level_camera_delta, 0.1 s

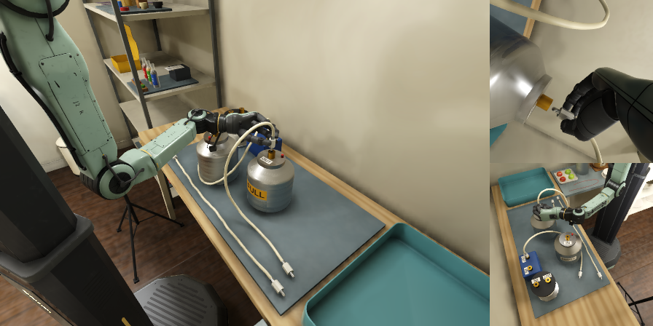R 81 431 691, 73 10 -67, 68 -2 74, 16, tips 19 35 148, 31 70 150, 8 70 150, -14 51 67. Base. Camera 712, -1 61 79, 100 2 0

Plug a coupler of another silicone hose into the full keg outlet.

R500502500500499500485t501515496i499492497m499493498r500499501 B500500500
